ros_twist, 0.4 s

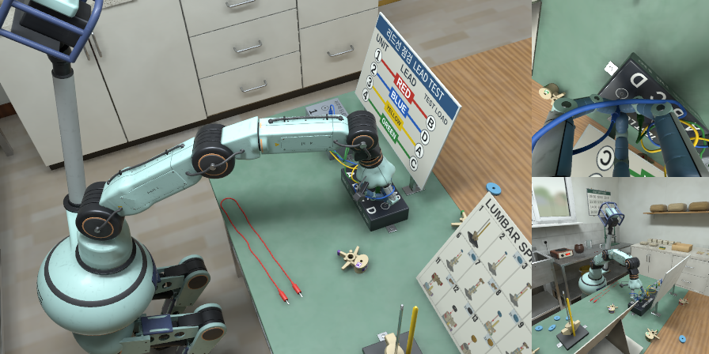R 679 -232 84, 24 -8 -97, -14 98 -12, 7, tips 0 -15 132, 6 4 139, -9 8 132. Base. Camera 178 -1123 1322, 15 65 -74, 94 -32 -10

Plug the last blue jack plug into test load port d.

twist: {linear: {x: 0.001, y: 0.001, z: -0.040}, angular: {x: 0.03, y: 0.04, z: 0.00}}
gripper: {position: 0.000}
thumb: {thumb_x: 0.000, thumb_y: 0.000, thumb_z: 0.000}
index: {index_x: 0.000, index_y: 0.000, index_z: 0.000}
middle: {middle_x: 0.000, middle_y: 0.000, middle_z: 0.000}
cmd_vel: {linear: {x: 0.000, y: 0.000}, angular: {z: 0.000}}
